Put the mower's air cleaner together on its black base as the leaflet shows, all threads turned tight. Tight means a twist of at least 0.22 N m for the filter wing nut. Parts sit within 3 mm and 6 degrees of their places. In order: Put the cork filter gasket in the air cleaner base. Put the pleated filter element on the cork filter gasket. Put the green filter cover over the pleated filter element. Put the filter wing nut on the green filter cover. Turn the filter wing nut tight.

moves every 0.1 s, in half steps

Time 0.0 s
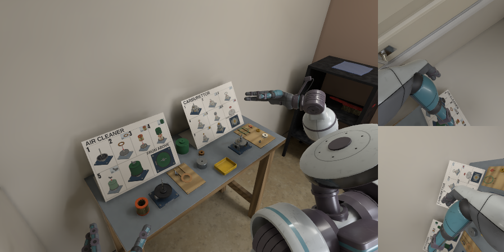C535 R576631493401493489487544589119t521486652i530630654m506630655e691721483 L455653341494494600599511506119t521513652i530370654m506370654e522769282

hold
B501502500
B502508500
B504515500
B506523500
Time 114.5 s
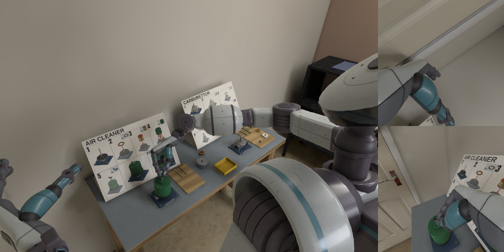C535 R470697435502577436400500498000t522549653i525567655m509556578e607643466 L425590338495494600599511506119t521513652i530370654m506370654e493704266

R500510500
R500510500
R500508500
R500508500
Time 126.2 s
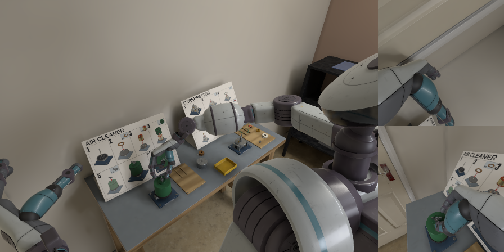C535 R470701435500581441400502502014t522537653i522589654m508555593e607636469 L425590338495494600599511506119t521513652i530370654m506370654e493704266

R498504505481488505500t500502500i501489500e490556480
Rt500503500i501489500
R500500500498498501500t500504499i500496499
Rt501515496i502488496m500500497
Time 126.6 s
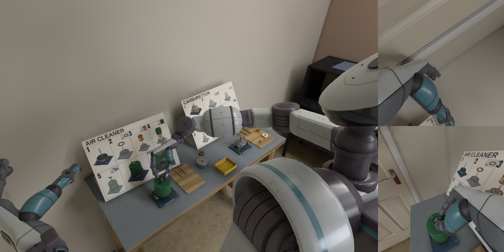C535 R470701435502577436400500497005t522541652i523578654m509555593e606643466 L425590338495494600599511506119t521513652i530370654m506370654e493704266

R502502499t500500501i500499500m500499500
Rt500499501
Rt499492502i499504502m500500502
Ri500499501
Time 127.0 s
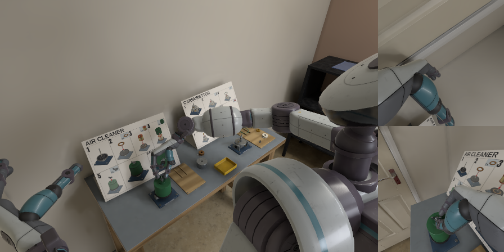C535 R470701435502577436400500497004t521541653i524577654m509554593e606643466 L425590338495494600599511506119t521513652i530370654m506370654e493704266

hold
Ri500496500
Ri500495500
hold
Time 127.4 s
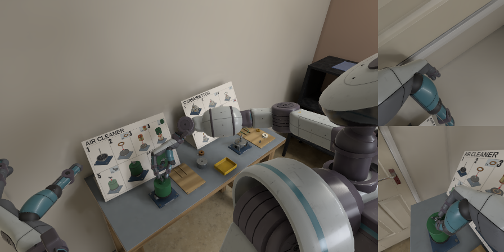C535 R470701435502577436400500497003t521540653i524573655m509554593e606643466 L425590338495494600599511506119t521513652i530370654m506370654e493704266

Ri500495500
Ri500495500
Ri500495500
Rt501504499i501496498m500500499
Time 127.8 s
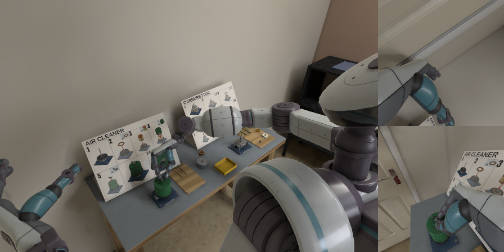C535 R470701435502577436400500497001t521540653i524569656m509554593e606643466 L425590338495494600599511506119t521513652i530370654m506370654e493704266

Rt501507498i501493497m500500497
Rt501509498i502491497m500499496
Rt501508498m500499496
Ri501491497m500500496
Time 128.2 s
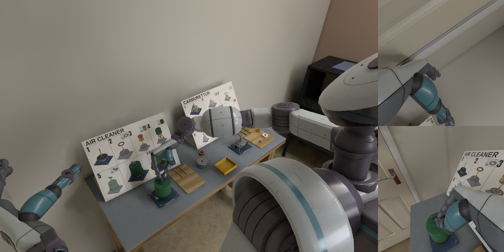C535 R469701435502577436400500497000t522547651i525567655m509554589e606643466 L425590338495494600599511506119t521513652i530370654m506370654e493704266

R506500500500508500500t500505499i501490497
R513500499500522500500t500506499i501489496m500501497
R517500500500534500500t501507498i502488496
R519502499500538500500t501507498i503486495m500500498e551450527
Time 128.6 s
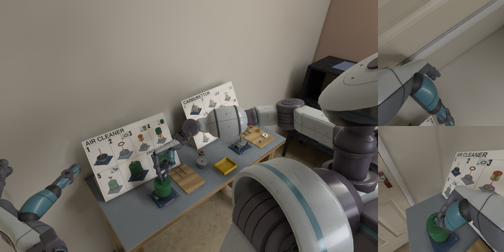C535 R471701435492577436401500514000t522549651i525568655m509555586e612640469 L425590338495494600599511506119t521513652i530370654m506370654e493704266

R520502496500540500500t501507498i503484494
R517502495500540500500t501507498m500500499
R517500493500534500500t500507498i502481493m500500499
R515500494500524500500t501509497i503481492m500500499
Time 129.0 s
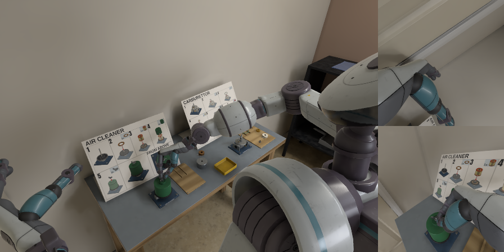C535 R472701435475577441408500538000t522550651i524568655m509555584e616622473 L425590338495494600599511506119t521513652i530370654m506370654e493704266

R514502497500518500500i503480492m500500498e479408502
R512502497499514498500t502510496i504478491e480428497
R512502491499512498500t501511496
R512502491499512498500i504477490m500500499
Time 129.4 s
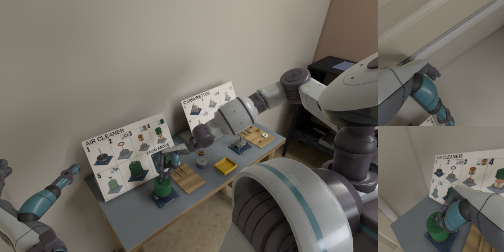C535 R473701435470577443412500548000t522551651i526568655m509555583e613609473 L425590338495494600599511506119t521513652i530370654m506370654e493704266

R513502490500516500500t501512495i504476489
R515500488500524500500t501512495i502474488m500501499
R516498485500532500500t501514494i499475489m500501499
R516500485500538500500t502515494i503473489m500501498
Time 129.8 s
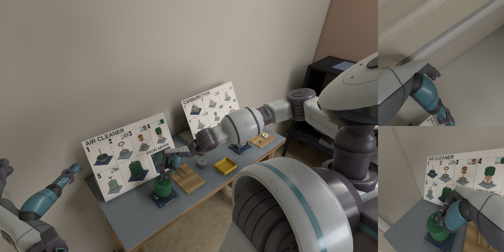C535 R473701434460577450422501563000t521553650i524570655m509556581e624631473 L425590338495494600599511506119t521514652i530370654m506370654e493704266

R516504487500540500500i505472488e539624474
R518504486500540500500t504515493
R516504485500540500500t504515493i506469486m500500499
R514502482500540500500
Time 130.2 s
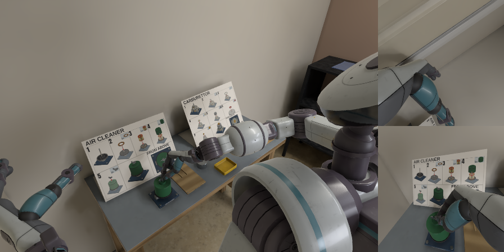C535 R474701433447577463443500582000t521554650i525570656m509556580e629652468 L425590338495494600599511506119t521514652i530370654m506370654e493704266

R514502482500540500500m500500499
R515502479500540500500e482554471
R515502479500540500500e472546472
R513502478500540500500e463544472
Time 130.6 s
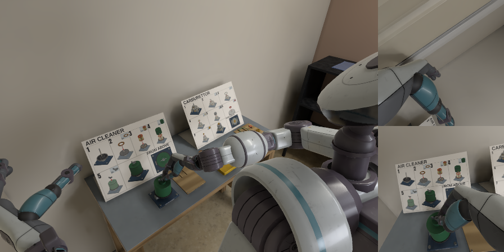C535 R475701432439576477465500594000t521554650i524570656m509556579e625664462 L425590338495494600599511506119t521513652i530370654m506370654e493704266

R512502476499540498500e457546467
R511502472499540498500e449542464
R510502470499540498500e444538462
R509504468499540498500e441538459
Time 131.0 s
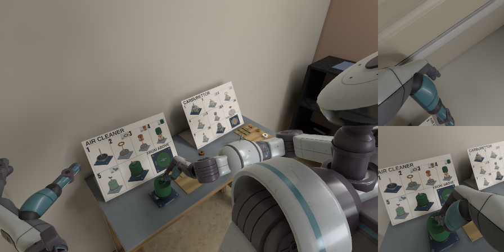C535 R475701431435576497496500600000t521555649i524571656m509556579e616672455 L425590339495494600599511506119t521513652i530370654m506370654e493704266

R507504467499540498500e436536456
R504504466499540498500e432534453
R504504466499534498500e439528455
R505502470499520498500
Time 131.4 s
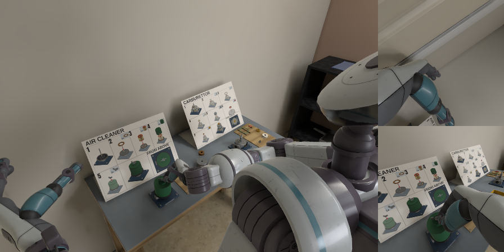C535 R475701429436576514521500598000t521556649i524572656m509556579e604677448 L425590339495494600599511506119t521514652i530370654m506370654e493704266

hold
R506504476
hold
Rt503511496i505470488
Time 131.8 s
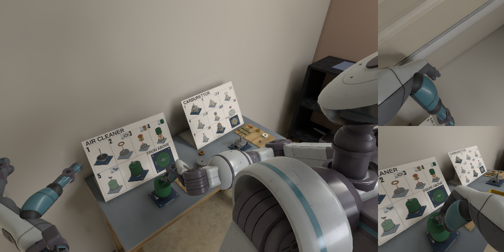C535 R475701429437576515523499597000t521557648i524572656m509556579e602678446 L425590339495494600599511506119t521513652i530370654m506370654e493704266

R506504483t501505498i502486496
R505502491t500499500i499500500
R505502502i499500499
R504504511t500498500i499499499
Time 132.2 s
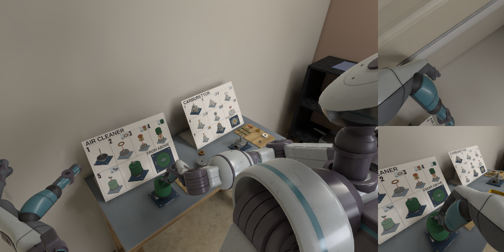C535 R475701429437576514522500598000t521556648i524576657m509556579e603678446 L425590338495494600599511506119t521513652i530370654m506370654e493704266

R503500512t500498500i500498499
R501494508t500497500i499500499
R501486504t500493501i499505499m500500502e496490506
R504474500t501484503i499508499m500501505e495486509
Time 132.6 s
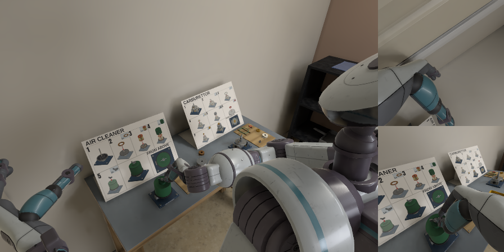C535 R476699431437576514522500597000t520549650i524577655m509556580e604678447 L425590338495494600599511506119t521513652i530370654m506370654e493704266

R512462497500496500500t502477504i499509500m500499508e503482514
R519456495499490498500t501484503i499506500m500496507e517480521
R529454497499482498500t500493501m500499507e538476530
R535454497500472500500t500501500m500499504e556472538
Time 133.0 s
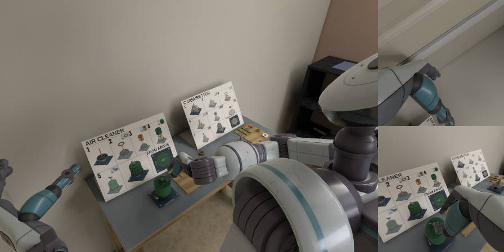C535 R480690430437577509514500599017t522531653i523584655m509554589e607673451 L425590338495494600599511506119t521513652i530370654m506370654e493704266

R542456497500466500500e573468544
R545458495498462501500m499500503e581464543
R546458493498462501500e587462541
R546458493500462500500e587460537
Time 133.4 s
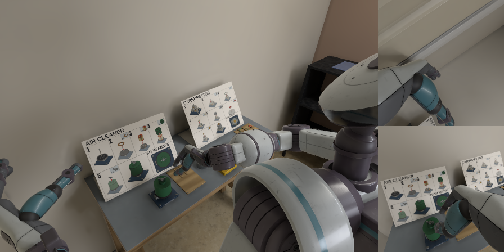C535 R489682428436577492488500599016t522533653i523584655m508554592e622666460 L425590338495494600599511506119t521514652i530370654m506370654e493704266

R545458493500464500500i500499499m500501501e581460532
R539462495498466501500e576460528
R531470496498474501500i500499500
R523476498498484501500
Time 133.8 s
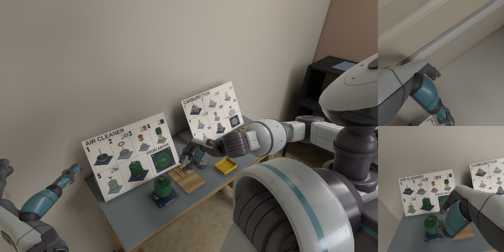C535 R497674426439576480468500595016t522533653i523584655m508554593e636659465 L425590338495494600599511506119t521513652i530370654m506370654e493704266

R512486497
hold
R499500498499498498500
hold
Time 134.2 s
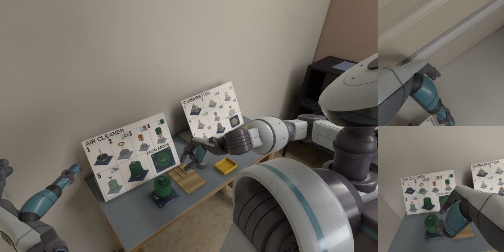C535 R497673426440577478466501594015t522533653i523583655m508554593e638657466 L425590338495494600599511506119t521513652i530370654m506370654e493704266

R501500502500500500500
hold
hold
hold
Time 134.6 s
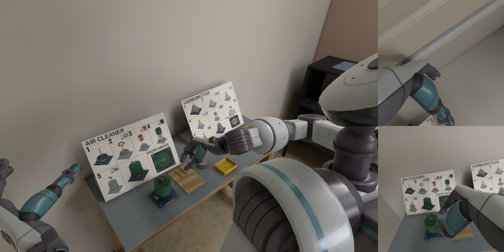C535 R498673426439577478466500594015t522533653i523583655m508554593e638657466 L425590338495494600599511506119t521513652i530370654m506370654e493704266

hold
hold
hold
hold
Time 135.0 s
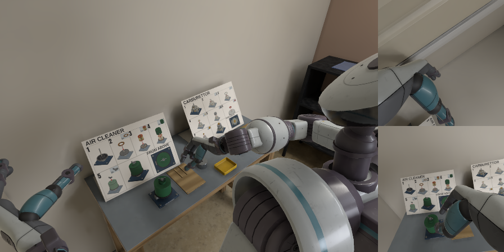C535 R498673426439577478466501594015t522533653i523583655m508554593e638657466 L425590338495494600599511506119t521513652i530370654m506370654e493704266

hold
hold
hold
hold
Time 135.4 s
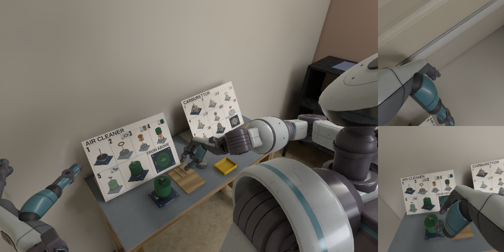C535 R498673426439577478466501594015t522533653i523583655m508554593e638657466 L425590338495494600599511506119t521513652i530370654m506370654e493704266

done
